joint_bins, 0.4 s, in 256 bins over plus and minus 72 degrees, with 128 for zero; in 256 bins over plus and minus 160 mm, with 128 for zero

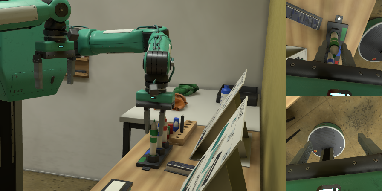R joints 106 50 -86 122 -73 98 -107, 458 -202 255, 0 0 -100, 0 -100 0, 110. L joints 96 10 -101 70 99 -83 -12, 678 0 112, 0 1 -100, -94 -33 0, 33. Torso joints 531. Base. Camera 1360 -1026 453, -57 80 -19, 81 58 4

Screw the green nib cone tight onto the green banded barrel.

128 128 128 128 128 128 128 255 130 128 125 128 130 130 219 76 129 128 128 128
